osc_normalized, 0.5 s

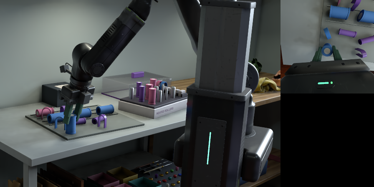R -121 494 58, 6 26 -96, 97 -25 0, 34. Base. Camera -1404 -274 514, 90 37 -23, 39 -92 6

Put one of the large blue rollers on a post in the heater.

[0.192, -0.050, 0.240, -0.003, -0.005, -0.079, 0.57, 0.000, 0.000, 0.000]
